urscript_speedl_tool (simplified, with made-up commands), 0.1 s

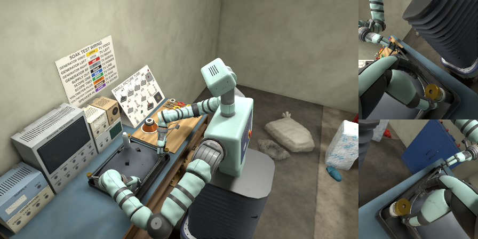R -91 995 930, 0 100 0, -26 0 -97, 49, tips 13 9 105, 20 71 106, 6 70 106. L -215 994 673, 1 100 0, -60 0 -80, 58, tips 15 0 104, 20 -70 105, 5 -71 105. Base. Camera 1868, 0 63 78, 100 0 0

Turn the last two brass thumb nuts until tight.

right: speedl(in_tool([0.054, -0.024, -0.005, 0.00, 0.00, 0.00]), a=5)
right: rq_move(98)
right: set_thumb([0.000, 0.000, 0.000])
right: set_index([0.000, 0.000, 0.000])
right: set_middle([0.000, 0.000, 0.000])
left: speedl(in_tool([-0.007, 0.092, -0.001, 0.00, 0.00, 0.00]), a=5)
left: rq_move(103)
left: set_thumb([-0.010, -0.015, 0.000])
left: set_index([0.000, 0.000, 0.000])
left: set_middle([0.000, 0.000, 0.000])
set_base([0.002, 0.000, -0.01])
